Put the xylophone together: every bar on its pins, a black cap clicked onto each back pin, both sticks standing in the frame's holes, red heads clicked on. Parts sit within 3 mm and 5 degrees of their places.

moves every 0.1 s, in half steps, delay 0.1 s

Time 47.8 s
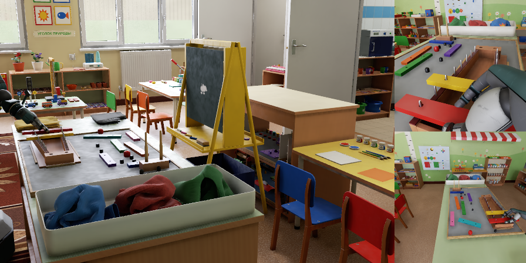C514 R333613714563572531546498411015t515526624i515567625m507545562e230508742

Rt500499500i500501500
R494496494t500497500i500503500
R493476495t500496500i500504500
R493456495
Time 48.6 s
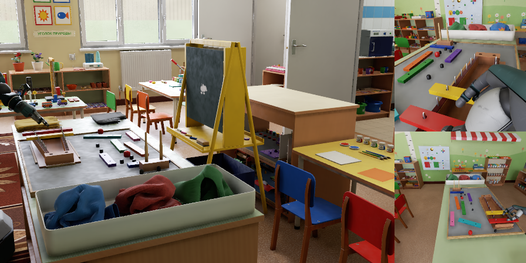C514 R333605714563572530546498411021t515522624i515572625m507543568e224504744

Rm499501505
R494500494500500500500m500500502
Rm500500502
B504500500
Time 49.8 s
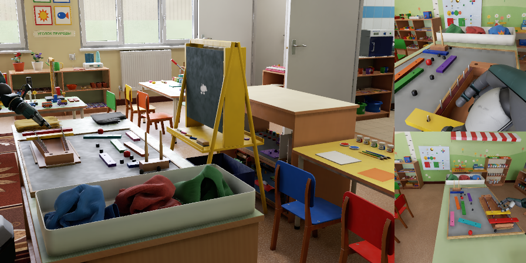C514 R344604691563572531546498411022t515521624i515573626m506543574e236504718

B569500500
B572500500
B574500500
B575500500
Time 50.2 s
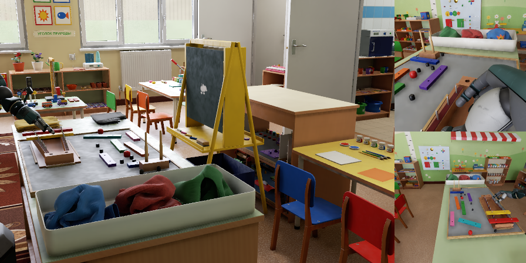C514 R355603666563571531546498411022t515521624i515573626m506543574e249504692

B575500501
B574500500
B571500500
B567500500
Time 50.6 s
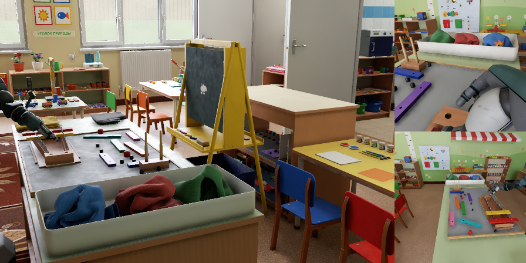C514 R368604638563571531546498411022t515521624i515573626m506543574e265506664

B562500501
B557500501
B550500501
B543500500
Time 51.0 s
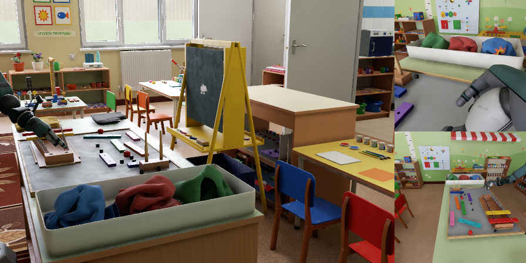C514 R381604620562572530546497411022t515521624i515573626m506543574e275505642

B534500500
B525500501
B516500501
B508500501
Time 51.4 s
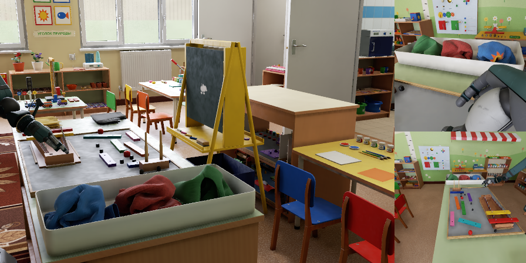C514 R386604607563572530546498411022t515521624i515573626m506543574e280505632

hold
hold
hold
hold
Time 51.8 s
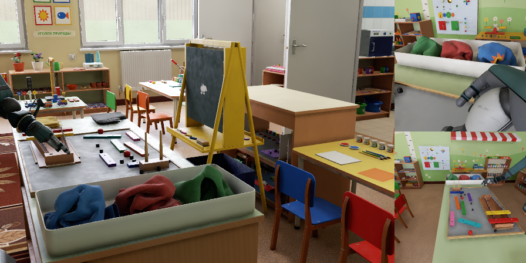C514 R387604607563572530546497411022t515521624i515573626m506543574e280505632

hold
R490502492495490503500t500491500i500509500
R494504513487480505500
R495504531482472508500
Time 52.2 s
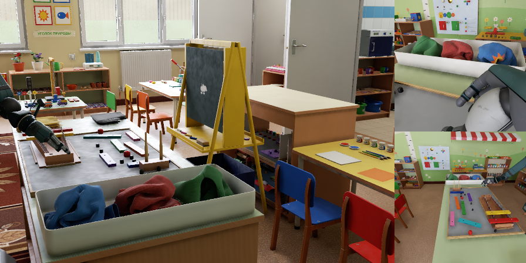C514 R387604609560574531549496413028t515517624i515578626m506543574e280505633

R494504538480470509500
R496504544479468508500
R497506546479468508500
R498506545479468508500
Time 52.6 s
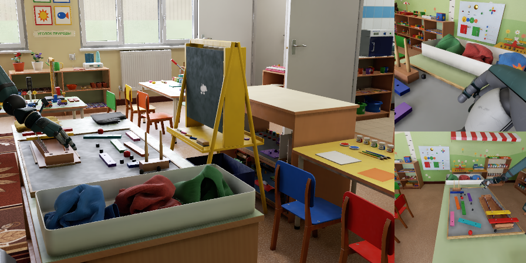C514 R387605622550582529566486426035t515512624i515582626m506543574e279504637

R498504545481468507500
R498504545480468505500
R498504545480466505500
R499506547480466505500
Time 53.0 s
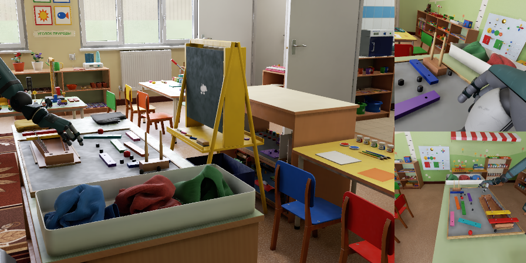C514 R388606637540588526581480445035t515512624i515582626m506543574e279504641

R499506547480466505500
R499506547480466505500
R501504546480466502500
R501504546480468502500
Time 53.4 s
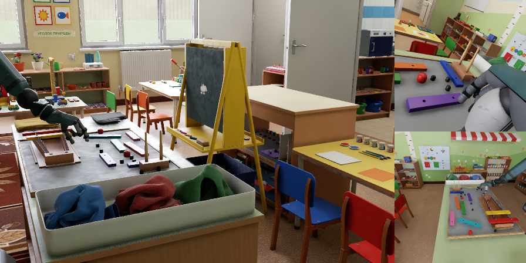C514 R388607651531593519592476468035t515512624i515582626m506543574e279504646

R502506547480468502500
R502506547480466502500
R502506547479466500500
R502504547479466500500
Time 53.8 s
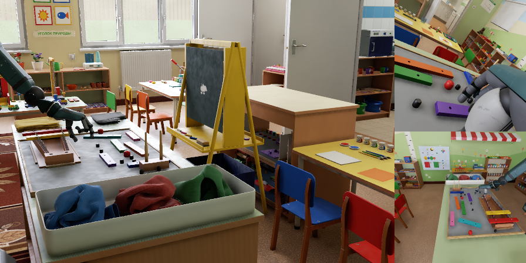C514 R388608665526596510596474493035t515512624i515582626m506543574e280504650

R501506550481466499500
R501506550481466499500
R503506549480468498500
R503506549480468498500
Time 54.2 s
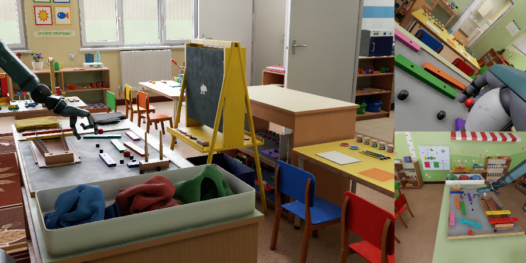C514 R388609679526597501595475519035t515512624i515582626m506543574e282505655

R503506552480466498500
R503506552480466498500
R501506553480466498500
R503506552481468495500
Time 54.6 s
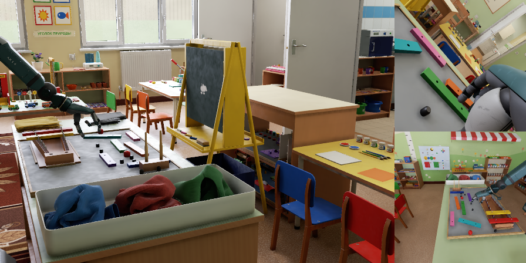C514 R388610692528596491587478544035t515512624i515582626m506543574e283507660

R504506554481468495500
R502508555481468495500
R503506556481466495500
R501506557480466493500
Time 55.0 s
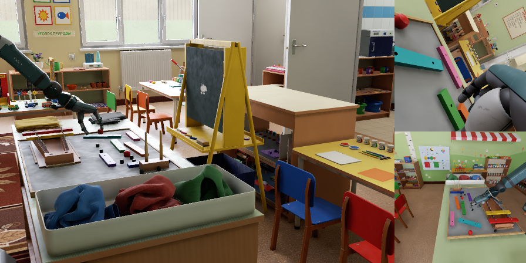C514 R388611707534593484574484565035t515512624i515582626m506543574e285510666

R503506556480468493500
R503506556482468492500
R502506559482468492500
R500508560482468492500
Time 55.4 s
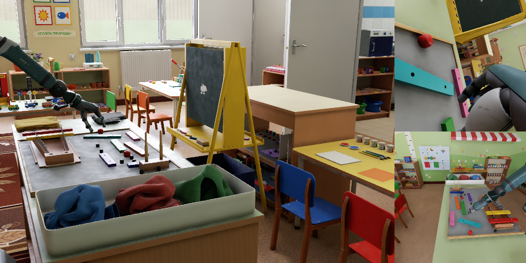C514 R389612721543588479557492582035t515512624i515582626m506543574e287513672

R502510555483470494500
R501520537487478494500
R501528518494486497500
R501522502
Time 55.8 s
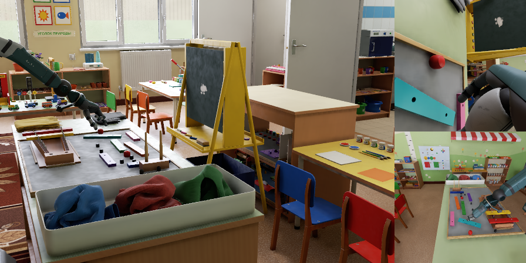C514 R388615732550583478541500591035t515512624i515582625m506543574e289517677

hold
R503500489502498499500
hold
hold
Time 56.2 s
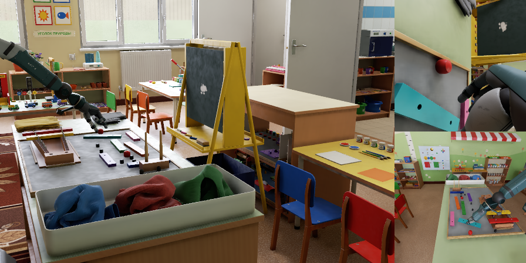C514 R388616734551583478539500592035t515512624i515582626m506543574e289517677

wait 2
R507502484
R509502483
R510502482
R509500483500500500500
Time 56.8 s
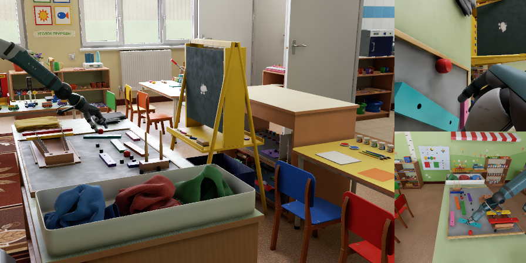C514 R389617734551583478540500592035t515512624i515582626m506543574e290518677

R507500484
hold
hold
R505520485
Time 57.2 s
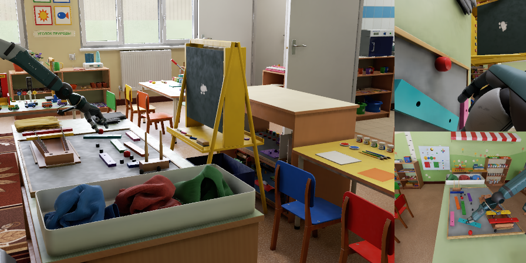C514 R389617733551583477540500592035t515512624i515582626m506543574e290518677

R504536484
R504542484
R504534486
R504522486
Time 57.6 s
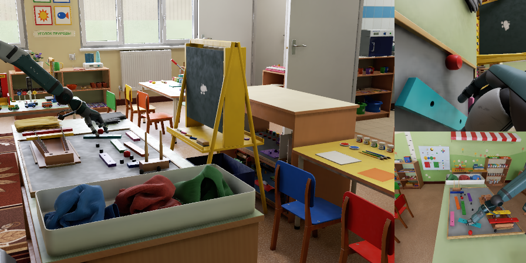C514 R389624733551583477540500592035t515512624i515582626m506543574e292521679

hold
hold
hold
Rt500506500i500495500
hold
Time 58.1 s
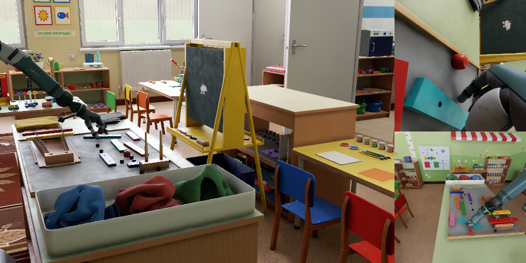C514 R389625733551583477540500592034t515513624i515581626m506543574e293521679

Ri500495500
Rt500504500i500494500
Rt500503500
Rt500503500i500494500
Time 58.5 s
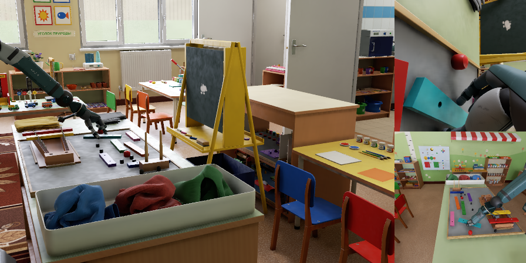C514 R389625733551583477540500592024t515519624i515574626m506543574e293521679

Rt500504500i500494500
Rt500504500i500494500
Rt500504500i500494500
Rt500502500i500495499
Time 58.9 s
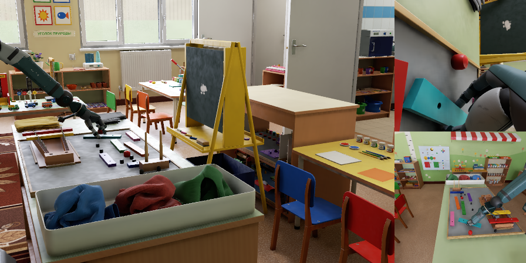C514 R389625733551583477540500592019t515522624i515569626m506543574e293521679

Rt501510498i502489497m500500498
Rt502517496i503483495m500500497
Rt502520495i503482494m500500497
Rt501520495i502481494m500500497
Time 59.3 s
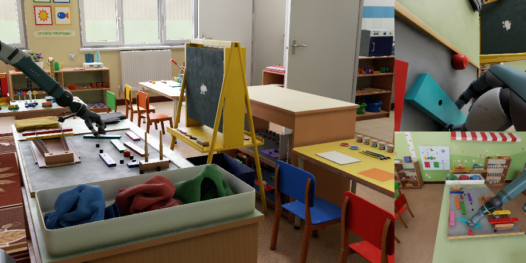C514 R389625733551583477540500592015t515524624i516566625m506543571e293521679

Rm500500497
Rt502519495m500500497
Rm500500497
R505484488
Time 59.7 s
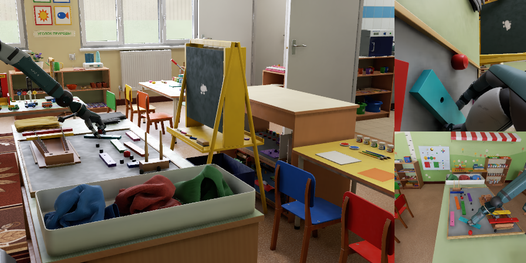C514 R389625733551583477540500592015t516525624i515565625m506543567e293521679

R505456488t501519495m500500497
R504424486
R504402486
R505402485m500501498
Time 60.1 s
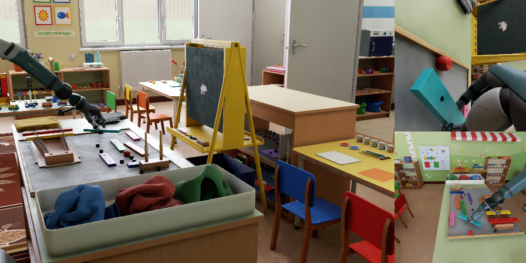C514 R389611733552583477540500592014t516525624i515565625m506543565e288515676

R505422485
R505452485
hold
R505496485
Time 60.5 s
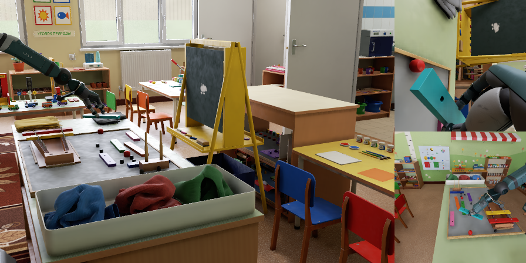C514 R389600733551583477540500592015t516525624i515565625m506544563e284512674

hold
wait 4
R505502485
hold
hold
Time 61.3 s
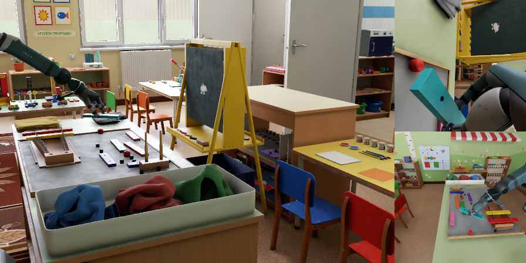C514 R390600733551583477540500592015t516525624i515565625m506544563e284512674

hold
B502500500
B509500500
B519500500
B529500500
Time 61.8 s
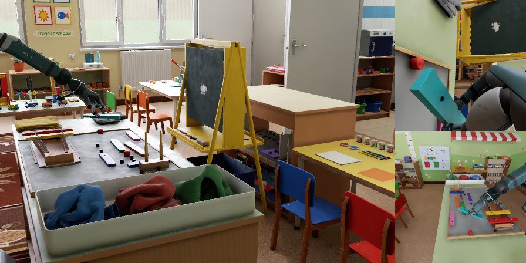C514 R391600730551583477540501592015t516525624i515565625m506544563e286512671

Rt499519495 B538500500
B547500500
B555500500
B562500502
